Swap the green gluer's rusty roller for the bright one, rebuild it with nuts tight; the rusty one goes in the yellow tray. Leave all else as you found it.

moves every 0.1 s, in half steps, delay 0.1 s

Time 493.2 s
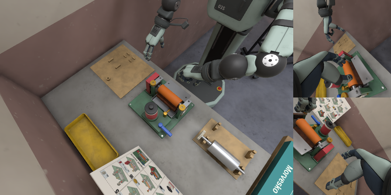C564 R501630363501600500428501430081t513490603i520588604m505588605r492534555e506554437 L533629320500600500581500441036t513485604i520436605m505436605r492467556e593553340

B535530494
L504492515 B526522495
R501496512498500501500 B514512498
hold
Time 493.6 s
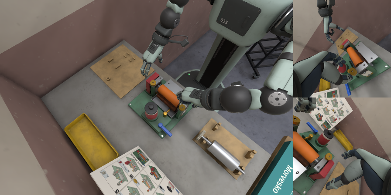C564 R498630346500600501427501432081t513490603i520588604m505588605r492534555e505554424 L530629302500600501580500440036t513485604i520436605m505436605r492467556e590551326

R502498509
hold
hold
hold
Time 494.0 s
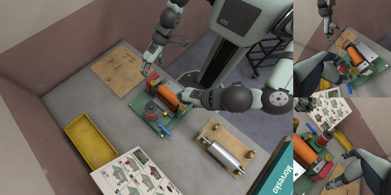C564 R499630348500600500427500432081t513490603i520588604m505588605r492534555e505554424 L530628304500600500580500440036t513485604i520436605m505436605r492467556e590551326

hold
hold
hold
R502498503
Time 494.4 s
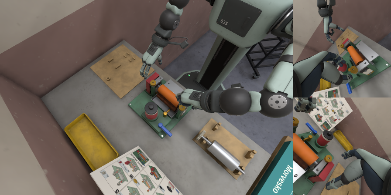C564 R498630347500600500427500432081t513490603i520588604m505588605r492534555e505554423 L530629303500600500580500440036t513485604i520436605m505436605r492467556e590552325

L501500502
E492510
E476528
E463543
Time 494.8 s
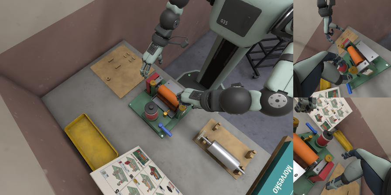C564 R498630347500600500427500432081t513490603i520588604m505588605r492534555e505554423 L530629303500600500580500440036t513485604i520436605m505436605r492467556e590552325

E465541
hold
hold
hold
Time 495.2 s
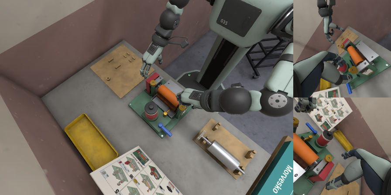C564 R498630347500600500427500432081t513490603i520588604m505588605r492534555e505554423 L530629303500600500580500440036t513485604i520436605m505436605r492467556e590552325

hold
hold
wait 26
R503512497
R503524494
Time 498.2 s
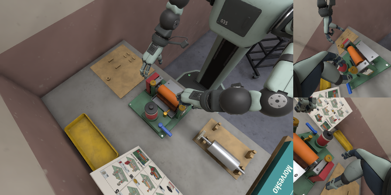C564 R498630347500600500427500432081t513490603i520588604m505588605r492534555e505554423 L530629303500600500580500440036t513485604i520436605m505436605r492467556e590552325

R501536496
R501544499
R501548501
R503546503
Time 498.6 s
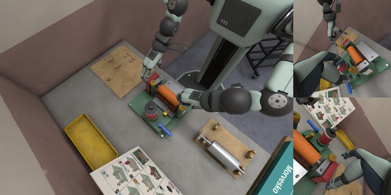C564 R498638346500600500427500432081t513490603i520588604m505588605r492534555e504557420 L530629303500600500580500440036t513485604i520436605m505436605r492467556e590552325

R503538503
R503530503
R501516501
R501504501
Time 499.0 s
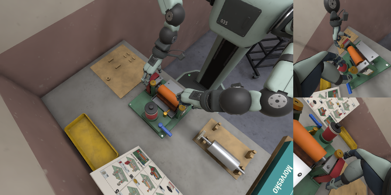C564 R498647346500600500427500432081t513490603i520588604m505588605r492534555e502561417 L530629303500600500580500440036t513485604i520436605m505436605r492467556e590552325

hold
hold
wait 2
Rt500508501i500494501m500497500
Rt500509501i500492501m500495500
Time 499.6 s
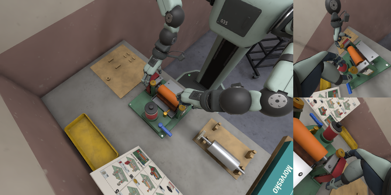C564 R498647346500600500427500432081t513492604i520587605m505588605r492534555e502562417 L530629303500600500580500440036t513485604i520436605m505436605r492467556e590552325

Rt500508501i500493501m500495500
Rt500506500i500494500m500495500
Rt500506500i500495500m500495500
Rt500506500i500496500m500495500
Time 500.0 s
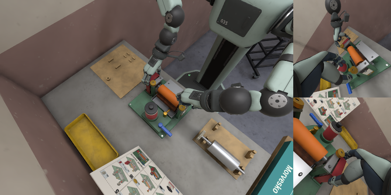C564 R498647346500600500427500432067t513500604i520579605m505582605r492534555e502562417 L530629303500600500580500440036t513485604i520436605m505436605r492467556e590552325

Rt500501500i500501500m500495500
Rt500502500i500499500m500499500
Rt500509501i500495501m500498500
Rt500517500i500492501m500495500r500500497
Rt501521499i500489500m500491499
Ri499489500
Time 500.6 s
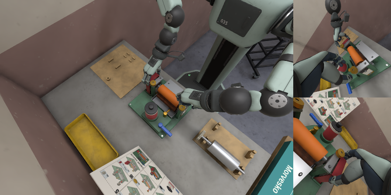C564 R498647346500600500427500432064t512503604i520579605m505579605r492534554e502562417 L530629303500600500580500440036t513485604i520436605m505436605r492467556e590552325

R501496501r500500498
R501492501m500491500r500500498
R501486501r500500498
R501480501
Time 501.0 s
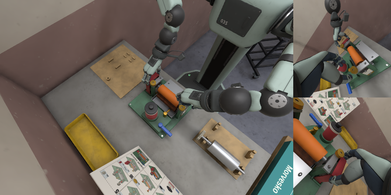C564 R498646346500600500427500432063t512503604i520578605m505579605r492534551e502562417 L530629303500600500580500440036t513485604i520436605m505436605r492467556e590552325

R500480503r500500498
R496486507
R489494515
R482498522r500501498
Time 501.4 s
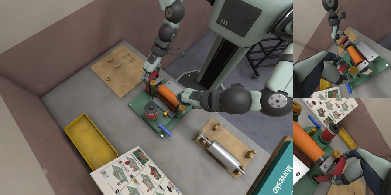C564 R497643347500600500427500431063t512503604i520578605m506579605r492534549e502560419 L530629303500600500580500440036t513485604i520436605m505436605r492467556e590552325

R470496524e481514532
R450494522
R423494516
R398494504r499501499
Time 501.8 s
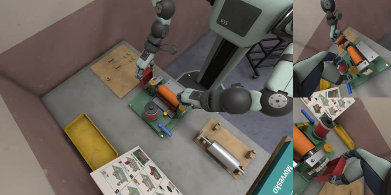C564 R486643351500600500427500432063t512503604i520578605m506579605r492535547e498563428 L530629303500600500580500440036t513485604i520436605m505436605r492467556e590552325

R385498494
R384502490500498503500
R399508488
R426516489
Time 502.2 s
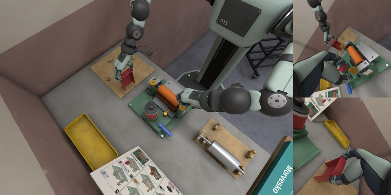C564 R464643349500600500428500431063t512503604i520578605m506579605r491536547e496567429 L529629303500600500580500440036t513485604i520436605m505436605r492467556e590552325

R456524495
R483526498
R500522500
R504514501
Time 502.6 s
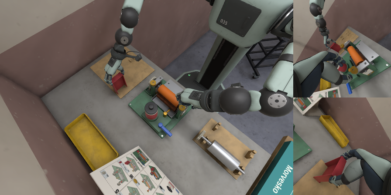C564 R455649348500600500428500431063t512503604i520578605m506579605r491536547e494572425 L530629303500600500580500440036t513485604i520436605m505436605r492467556e590552325

R503506500
hold
R501502501
hold
hold
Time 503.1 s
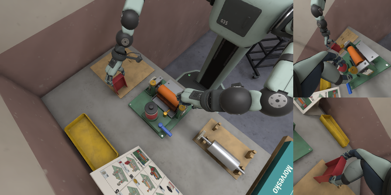C564 R455650348500600500428500431063t513503604i520578605m506578605r491536547e494573425 L530629303500600500580500440036t513485604i520436605m505436605r492467556e590552325

R501498501
hold
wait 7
Le514498485
Le532494475
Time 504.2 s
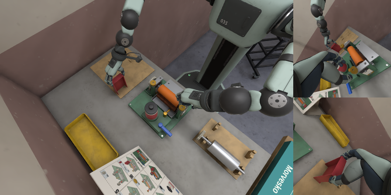C564 R455650348500600500428500431063t513503604i520578605m506578605r491536547e494572425 L530629303500600500580500440036t513485604i520436605m505436605r492467556e590552325

Le537494472
L503498500e536498470
Le534500472
R501498501 Le533504470
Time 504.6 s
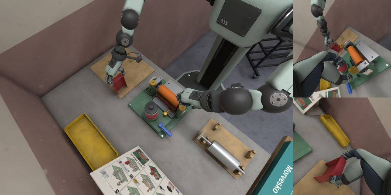C564 R455650347500600500428500431063t513503604i520578605m506578605r491536547e494572425 L530629303500600500580500440036t513485604i520436605m505436605r492467556e598550320

Le532506472
Le529510472
Rt501510500i500495500m500496500 Le520510478
R501502501t499500500i500499500m500499500
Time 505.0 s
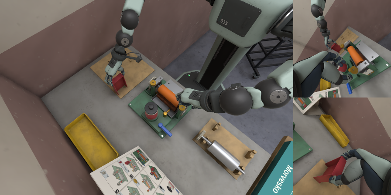C564 R455650348500600500428500431063t513503604i520578605m506579605r491536547e494572425 L530629303500600501580500440036t513485604i520436605m505436605r492467556e606551314

R503502503t500499500i500501500m500501500 L501498501
hold
Rt501500500i500501500m500501500
R501500501t500499500i500501500m500501500
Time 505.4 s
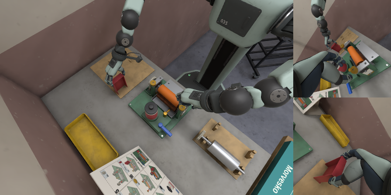C564 R455650348500600500428500431067t512500604i520580605m506580605r491536547e494572425 L530629303500600500580500440036t513485604i520436605m505436605r492467556e607551313

Rt500495500i500505500m500505500
Rt500491500i500505501m500508500r500499504
Rt500491499i500507499m500508500r501498505
Rr501498506 L503498503
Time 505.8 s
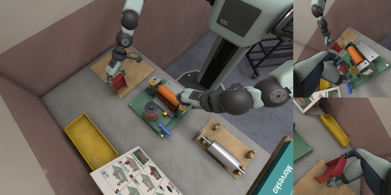C564 R455650348500600500428500431080t513493604i520586605m506586605r491535549e494573425 L530629303500600500580500440036t513485604i520436605m505436605r492467556e606551313

Rt500498500i500501500m500501500r500499505
Rr500500504
hold
hold
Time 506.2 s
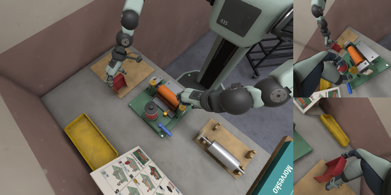C564 R455650348500600500428500431081t513490603i520587605m506589605r492534555e494573425 L530629303500600500580500440036t513485604i520436605m505436605r492467556e607550314

R503494500t500501500 L501496501500504500500
R503488500 L503494500499512501500
R501476501 L501492501499522501500
R501462501 L501488501500530500500
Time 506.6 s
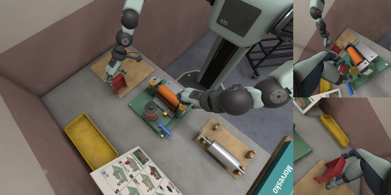C564 R455648348500600500428500431081t513491603i520588605m506589605r492534555e494571425 L530628303500600500574500433036t513485604i520436605m505436605r492467556e606552313

R513452498500502500500t501500500 L499490504500540500500
R531444493500506500500t500499500 L496498507500548500500
R559446487500508500500 L493508507500552500500
R586450478500510500500 L495516506500554500500
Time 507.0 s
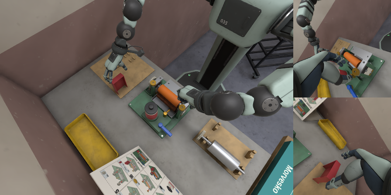C564 R460638347500600500426500433081t513490603i520588605m506589605r492534555e496567426 L529627304500600500552500415036t513485604i520436605m505436605r492467556e602556311

R604458474501512499500 L499518504500554500500
R614468472501512499500t500501500 L500520503500554500500
R612482473500510500500 L500520503500550500500
R608492475500510500500e533484446 L502518504500546500500
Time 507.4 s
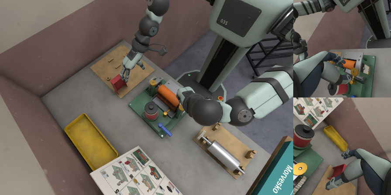C564 R485630340500600500420500440081t513491604i520588605m506589605r492534555e505556418 L527632304500600500509500400036t513485604i520436605m505436605r492467556e591572308

R588506478500510500500 L502514504500538500500
R562522486501508499500 L500510503499530501500
R537528493 L500510503499520501500
R513522498 L502512504
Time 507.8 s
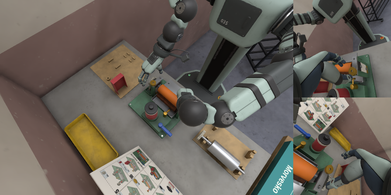C564 R498633337500600501417500445081t513491603i520588605m506589605r492534555e510555410 L527634304499600500487500401036t513485604i520436605m505436605r492467556e586579309

R503514500 L502512504
L502506504499500499500
R502502504
hold
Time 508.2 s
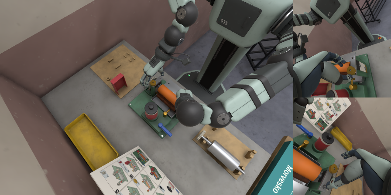C564 R499636337500600501417500445081t513491603i520588605m506589605r492534555e510557408 L527637304500600500485500401036t513485604i520436605m505436605r492467556e585580310

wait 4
L504500504
hold
hold
hold
